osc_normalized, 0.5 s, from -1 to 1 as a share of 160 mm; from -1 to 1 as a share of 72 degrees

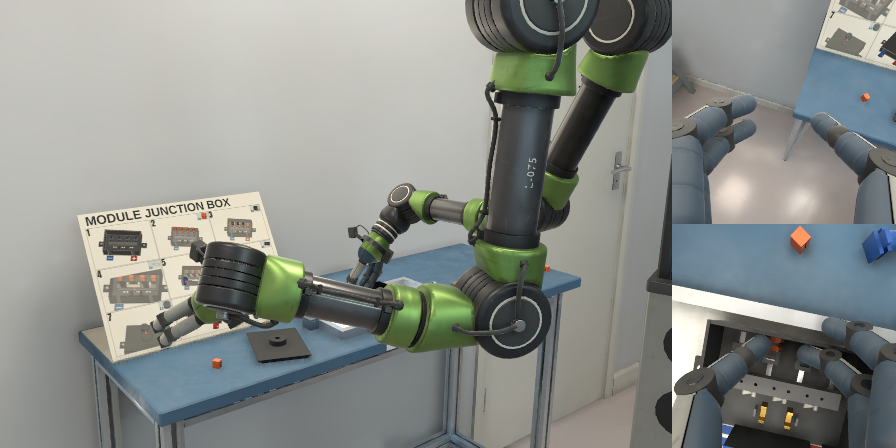R 648 -261 897, 40 1 -92, 1 -100 -1, 31, tips 0 -20 147, 12 39 147, -12 18 146. L 500 404 1053, 82 -2 -58, -3 -100 0, 45, tips 0 32 146, 12 -31 147, -12 -31 147. Base. Camera -227 1016 1434, 58 -78 -24, -80 -59 0

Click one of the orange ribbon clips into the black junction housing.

[0.014, 0.053, 0.005, -0.125, 0.051, 0.029, 0.50, 0.000, 0.015, -0.008, 0.000, 0.000, 0.000, 0.000, 0.000, 0.000, 0.000, 0.000, 0.000, 0.000, 0.000, 0.000, 0.27, 0.000, 0.000, 0.000, 0.000, 0.000, 0.000, 0.000, 0.000, 0.000, 0.000, 0.000, 0.000]
